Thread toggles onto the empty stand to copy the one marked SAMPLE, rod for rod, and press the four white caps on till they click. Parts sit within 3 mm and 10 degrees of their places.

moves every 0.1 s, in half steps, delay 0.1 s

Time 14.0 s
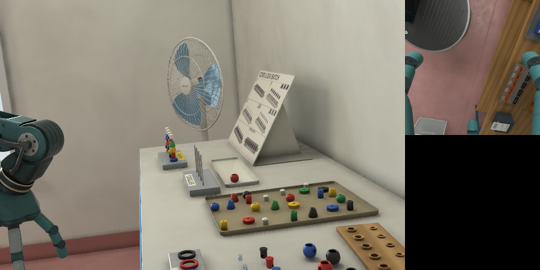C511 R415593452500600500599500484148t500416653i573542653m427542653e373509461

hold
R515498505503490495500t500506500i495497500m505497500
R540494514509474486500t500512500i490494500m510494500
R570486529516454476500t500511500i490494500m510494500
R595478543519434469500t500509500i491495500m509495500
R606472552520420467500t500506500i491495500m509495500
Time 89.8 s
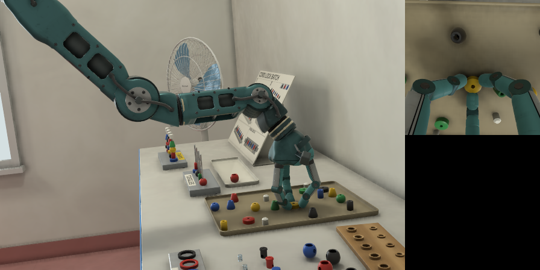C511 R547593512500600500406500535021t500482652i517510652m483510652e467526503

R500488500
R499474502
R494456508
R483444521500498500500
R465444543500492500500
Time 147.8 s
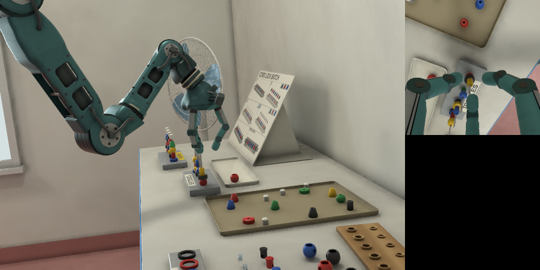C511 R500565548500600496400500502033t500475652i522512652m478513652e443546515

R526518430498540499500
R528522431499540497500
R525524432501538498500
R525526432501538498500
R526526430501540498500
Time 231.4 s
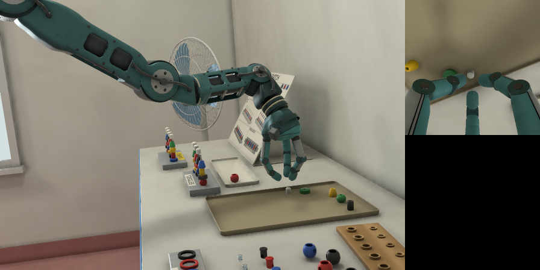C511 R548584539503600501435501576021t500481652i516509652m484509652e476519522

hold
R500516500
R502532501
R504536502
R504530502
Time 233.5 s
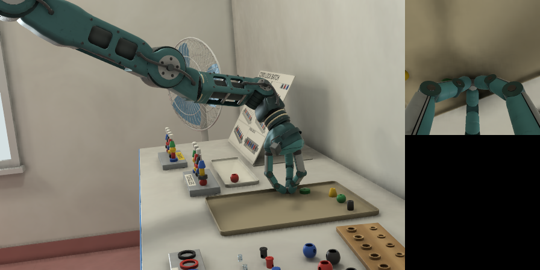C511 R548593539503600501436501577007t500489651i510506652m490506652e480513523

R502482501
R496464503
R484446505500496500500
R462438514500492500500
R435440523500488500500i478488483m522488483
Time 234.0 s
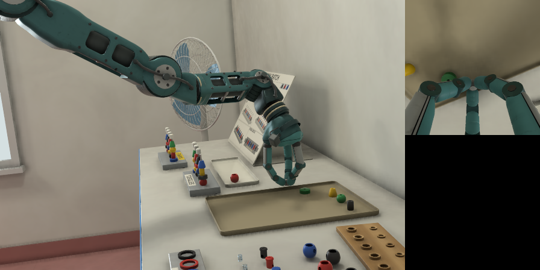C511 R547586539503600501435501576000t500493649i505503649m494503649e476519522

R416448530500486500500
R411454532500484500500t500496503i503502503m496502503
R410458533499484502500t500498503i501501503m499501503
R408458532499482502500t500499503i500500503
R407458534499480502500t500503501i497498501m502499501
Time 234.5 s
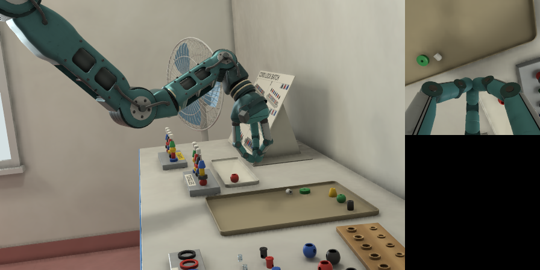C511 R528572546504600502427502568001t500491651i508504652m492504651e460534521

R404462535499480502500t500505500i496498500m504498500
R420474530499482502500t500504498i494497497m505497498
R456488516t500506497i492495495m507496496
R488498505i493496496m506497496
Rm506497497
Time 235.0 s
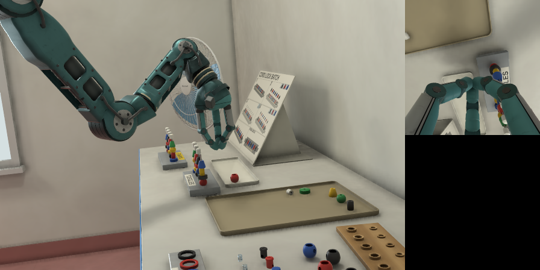C511 R508564553504600502417502556000t500492653i506504653m493504653e449540523

R503500499500500500500t500505498
R510500494500502500500t500502498i496498497m503498498
R527504487500506500500t500493499i505503499m495503499
R550514480499512502500t500486499i514508499m487508499
R568526471499516502500t500485500i516509500m485509500
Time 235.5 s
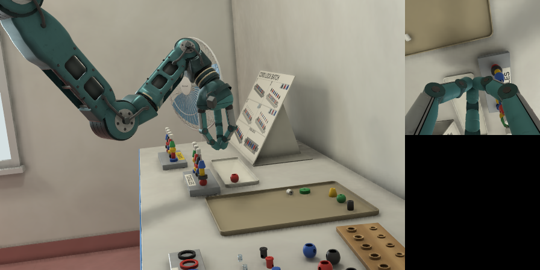C511 R510565552504600502418502558001t500491652i507504653m492504652e451539523

R580536466501518503500t500488501
R585540464501518503500
R585540464499518502500t500497500
R582540465498518499500
R581542467498516499500
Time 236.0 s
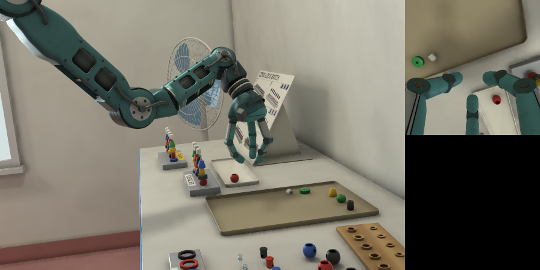C511 R530573544501600501428500569035t500474653i523513653m478513652e463532521

R579540468500514500500
R567536473500512500500
R548530479500508500500
R529520487
R513508495499502497500
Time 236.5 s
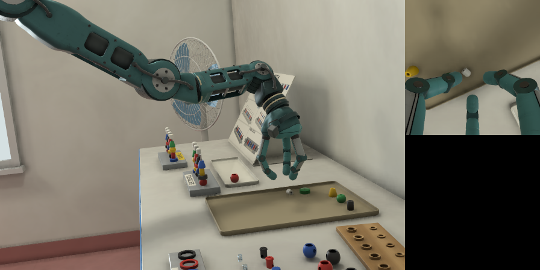C511 R547583537499600500436499577036t500474652i523513653m477513652e478517521

hold
hold
Rt500501500i499499500m501500500
Rt500504500i497498500m503498500
Rt500508497
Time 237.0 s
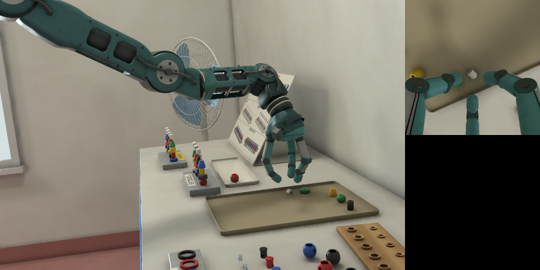C511 R549584536500600500437500578036t500474652i523513653m477513652e479515521

Rt500510496i497498500m503498500
Rt500510495
Rt500510495
Rt500510494
Rt500509494
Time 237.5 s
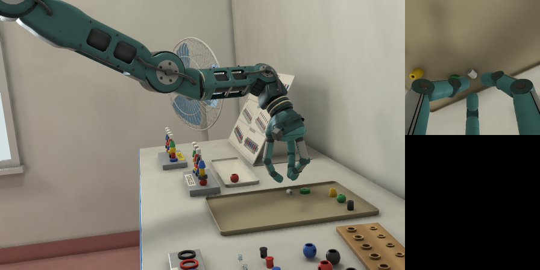C511 R549584536500600500437500578021t500487647i519511653m481511652e479515521

Rt500509494
Rt500509493
Rt500508494
Rt500507495
Rt500506496
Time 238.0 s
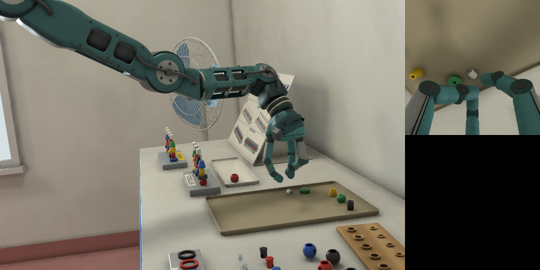C511 R549584536500600500437500578014t500502637i519511653m481511652e479515521

R501496498500502500500t500505497
R502476496496506496500t500506494
R503450495489510490500t500506495
R499424493483516485500t500506495
R497406492479522483500t500506495
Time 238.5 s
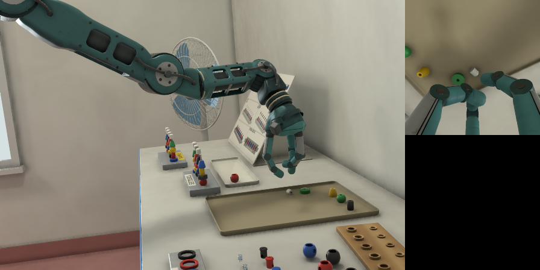C511 R549580535503600497440505580020t500512630i519511653m481511652e478516522

R492398494479526483500t500506494
R490394497478526482500t500506494
R490396502474524485500t500506494
R494396508470520488500t500505494
R500400513467512490500t500505494
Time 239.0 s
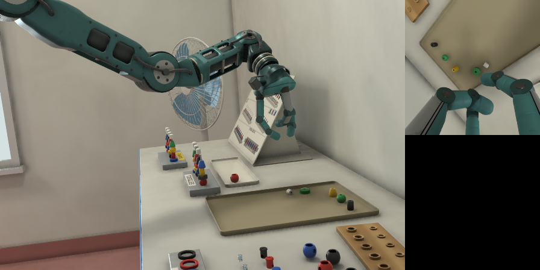C511 R548554533516596476460528587026t500521621i519511653m481511652e476514528

R505406513468506493500t500505494
R505424512473502496500t500504495
R504446509479500496500t500502496
R503470504487500498500
Rt500501498
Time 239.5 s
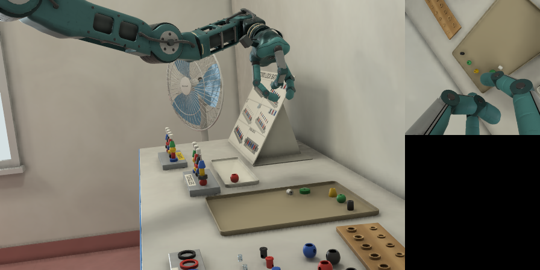C511 R549533536520586453467551579031t500528613i519511653m481511652e479498538

Rt500501498
Rt500501497
hold
R500506500t500501498
R500516500t500501497e500518500
R500528500t500501498e500532500
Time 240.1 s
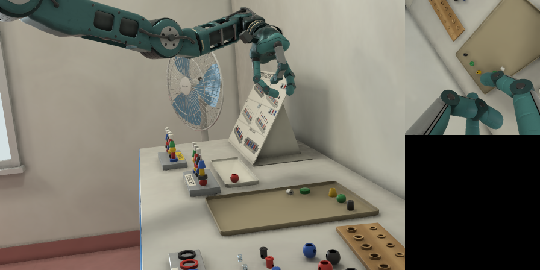C511 R549532536520585451468553578032t500529608i519511653m481511652e479497539

R500538500t500500499e500542500
R500544500e500544500
R500554500e498548499
R500556500t500500499e498550499
R500554500e500550500
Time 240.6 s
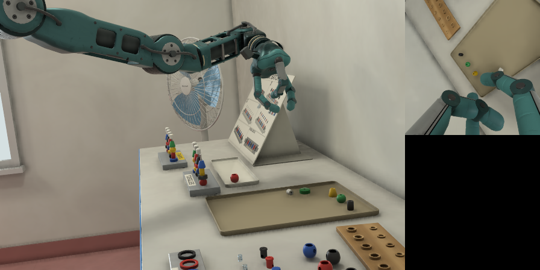C511 R549542536520585451468553578032t500529607i519511653m481511652e479507538

R500552500e500550500
R500548500t500500501e500548500
R500546500t500500501e500548500
R500544500e500548500
R500550500e500548500
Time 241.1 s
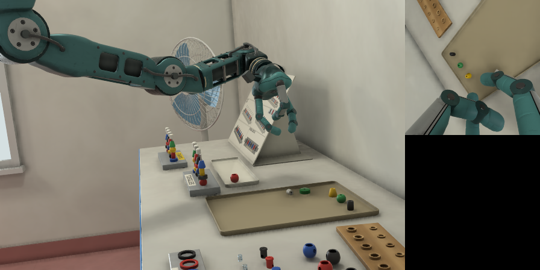C511 R549555536520585451468553578032t500530607i519511653m481511652e479519538

R500550500t500500499e500548500
R500546500e500548500
R500546500e500548500
R500548500t500500501e500548500
R500548500t500500501e500548500
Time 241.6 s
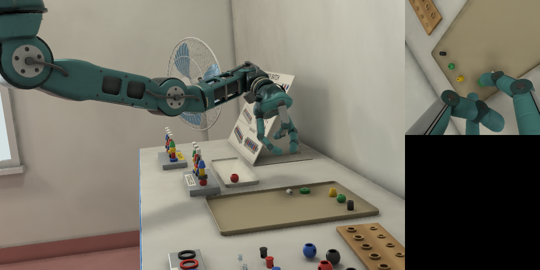C511 R549567536520585451468553578032t500530606i519511653m481511652e479532538

R500546500e500548500
R500546500e500548500
R500544500t500500499e500548500
R500540500e500548500
R500528500e500540500
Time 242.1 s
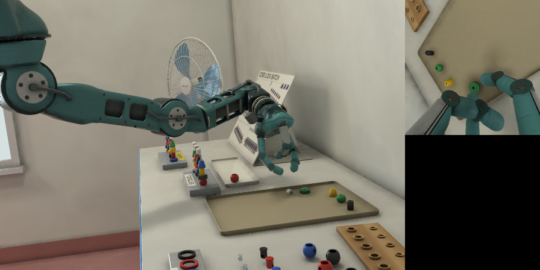C511 R549580536520585451468553578032t500530607i519511653m481511652e479544538

R500516500t500500501
R500506500t500500501
hold
hold
Rt500500499
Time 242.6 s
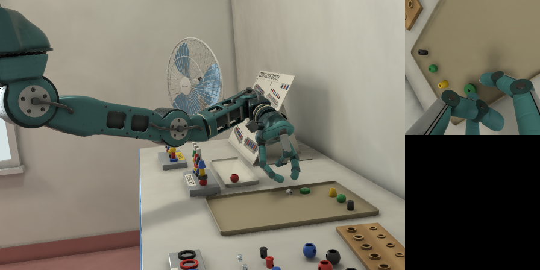C511 R549584536520585451468553578032t500530607i519511653m481511652e479549539

hold
R500504500
R501512498
R501522498t500500501
R500534500500498500500
R500536500
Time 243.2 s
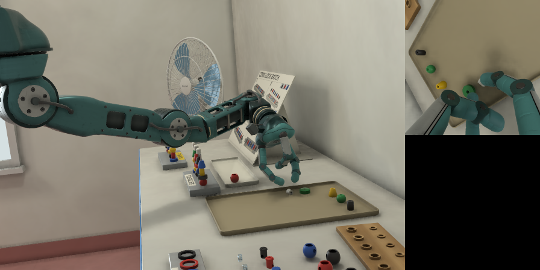C511 R549586536520585451468553578032t500530606i519511653m481511652e479549538

R500526500t500500499
R500512500
hold
R500502500t500500501
Rt500500501
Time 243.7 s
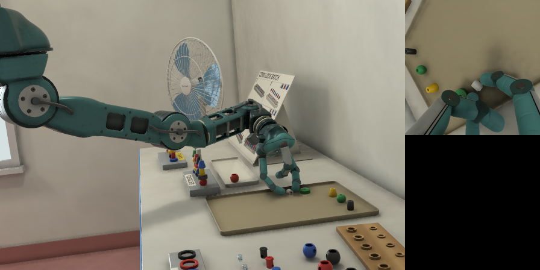C511 R549591536521585451467553578032t500530606i519511653m481511652e479551538

hold
Ri498499500m503499500
Rt500500499i497499500
hold
Ri497499500m503499500
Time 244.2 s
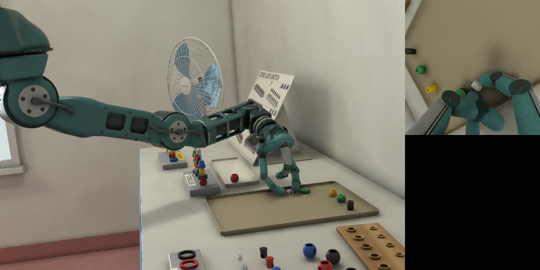C511 R549591536521585451467553578029t500530606i517510653m483510652e479551538

Rt500500501i497499500
Rm503499500
Ri497499500m503499500
hold
Rt500500499i497499500m503499500
hold
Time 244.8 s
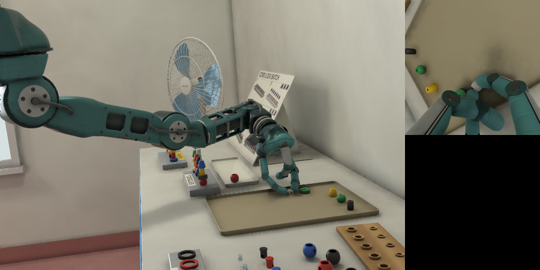C511 R549591536521585451467553578024t500530607i514508653m487508652e479551538

Ri497499500m503499500
hold
Rt500500501
R500498500
R500494500t500499500i497498500m503498500
R500488500t500499500
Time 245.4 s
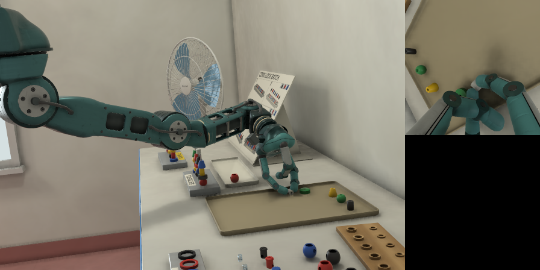C511 R549591536521585451467553578022t500530607i513507654m488507653e479551538

R500476500
R500470500
R500470500
R500476500
hold
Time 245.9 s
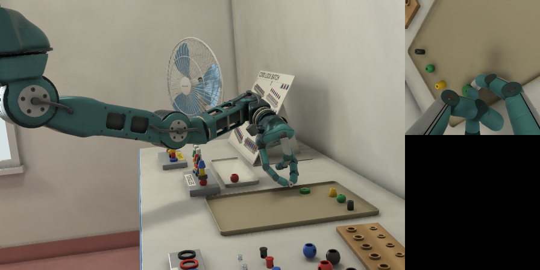C511 R549585536521585451467553578021t500529607i512507655m488507654e479550538

hold
hold
hold
R506496492512502508500
R513492482524502519500
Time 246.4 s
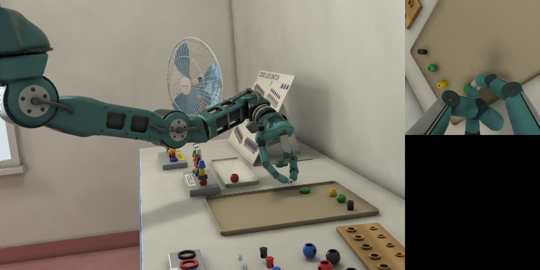C511 R549584536520585452467552578021t500529607i512507655m488507654e479550538

R521484472539502529500
R522482469548498533500
R520478468554494536500
R514482467556490537500
R504490464556488535500
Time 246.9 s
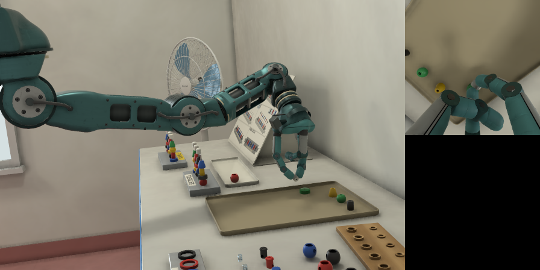C511 R553581530495599487457510590021t500529607i512507655m488507654e489541528

R496502462557484533500
R486514462556482532500
R479522461555482529500
R474528462554484527500
R471528463553484524500
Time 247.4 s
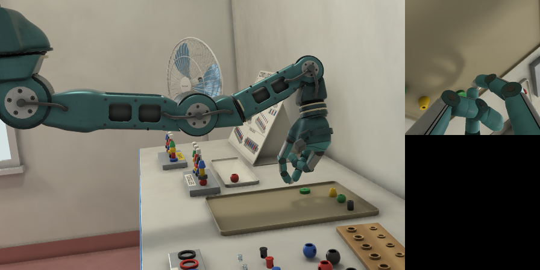C511 R549583522466589531450455574021t500529607i512507655m488507654e496538507

R474520471545488518500
R479516479532492512500
R489518490518496504500
R496526496
R500532500
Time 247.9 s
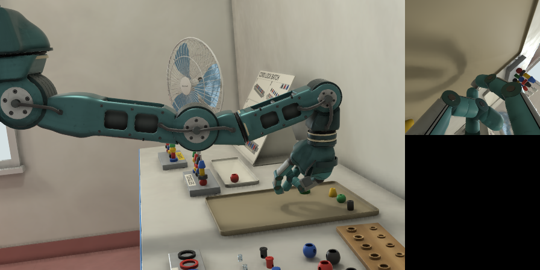C511 R544588517453572551451431553021t500529607i512507655m488507654e497542494

R500532500500500500500
R500526500
R500514500
hold
hold
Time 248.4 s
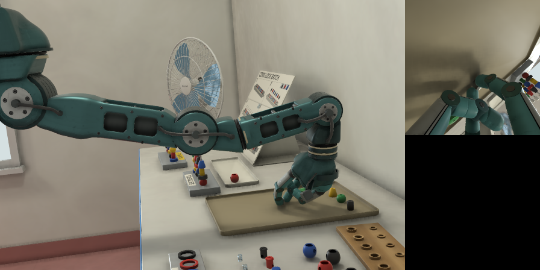C511 R544594516453572552451430553021t500529607i512507655m488507654e497544493

R499502502
hold
Rt500500499i503501500m497501500
hold
hold
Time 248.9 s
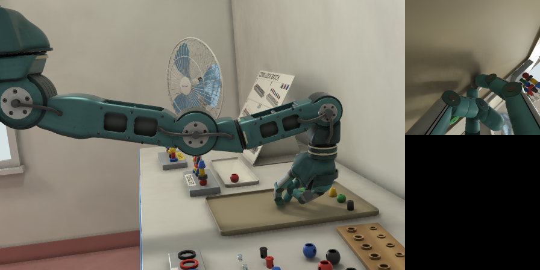C511 R544594516453572552451431553022t500529606i513508654m488507654e497545493

Rt500500499i503501500m497501500
hold
Rt500500499i503501500m497501500
Rt500500499i503501500m497501500
hold
Rt500500501i503501500m497501500
Rt500501502
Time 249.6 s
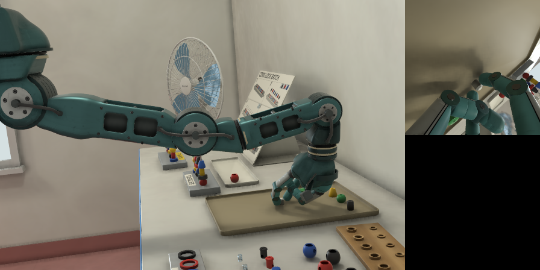C511 R544594517453572551451431553030t500529604i518510654m482510654e496545493

Ri502501499m497501499
hold
Rm499500499
Ri499500499m501500499
R500496500t500499499
R500490500t500499500
R500480500t500500501
R500472500
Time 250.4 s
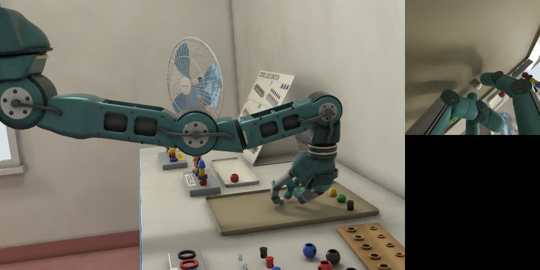C511 R544593517453572551451431553032t500529606i519511653m481511652e497545493

R500468500
R500470500
R500482500t500500499
R500492500
hold
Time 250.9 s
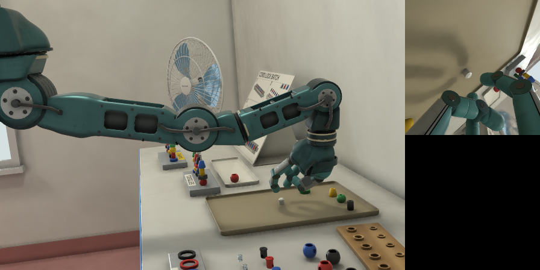C511 R544586517454572551451431553032t500530607i519511653m481511652e497543493

hold
R502500501496498496500t500487523i497498500m503498500
R506498501491496487500t500459543
R509496504486494479500t500460539i498499500m502499500
R509496504481492475500t500471521
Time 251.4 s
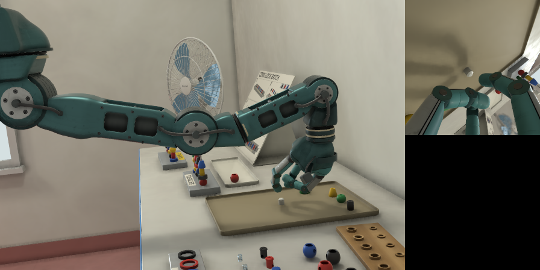C511 R545586517457577548446436555013t500506639i517510653m483510653e496545494

R504494506477490471500t500485507
R498494508477488471500
R492494512477488471500
R488496510476488472500t500497501
R485498508476486472500t500498501
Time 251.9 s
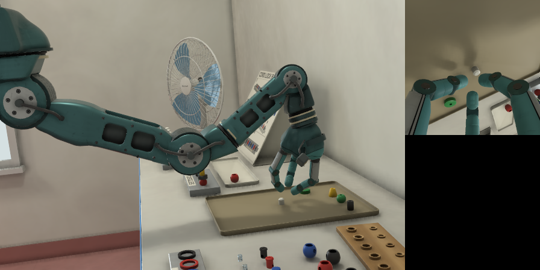C511 R546585518476593527428464559020t500483651i516509653m484509652e491557502

R483498507475486474500
R483498507475486474500
R485498508476488477500
R487498507482490482500
R491498504486494488500
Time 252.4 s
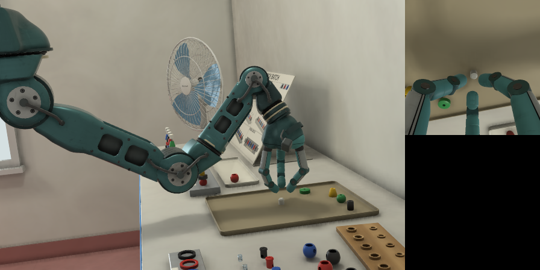C511 R542585519496600505416494555021t500481652i516509653m484509652e483568510

R497500501492496494500
R499500502
hold
hold
R498516499
R498532499
